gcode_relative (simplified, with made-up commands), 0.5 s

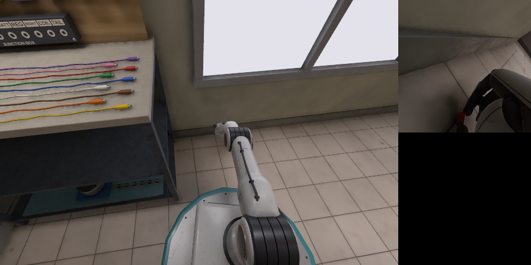R 755 -62 7, -13 -12 -98, 55 -83 3, 8, tips 25 45 155, 26 87 156, 9 62 95, -14 59 85, -31 57 77. Base. Head 5 52. Camera 17 163 1088, 61 5 -79, 9 -100 0

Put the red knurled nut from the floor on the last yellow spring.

G91 G1 X-25.1 Y-6.4 Z-2.8 A-4.7 B7.4 C0.7 S4.0
M100 (index) 0.0 -1.0 -0.1
M100 (little) -0.6 1.1 -0.7
